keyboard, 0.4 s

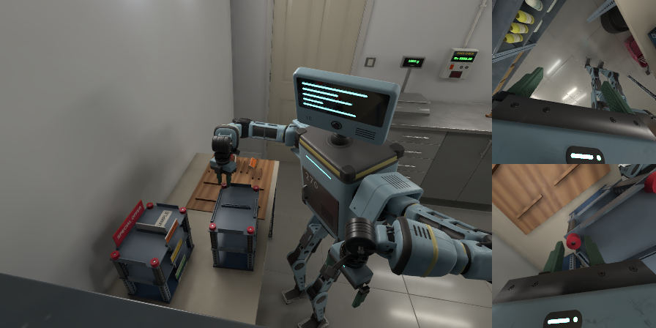R -104 759 929, 0 100 0, 86 0 -52, 39. L 276 714 410, 0 100 0, -37 0 93, 110. Base. Camera 1032, 0 58 82, 100 0 0

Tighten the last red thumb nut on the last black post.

R> f6 x39
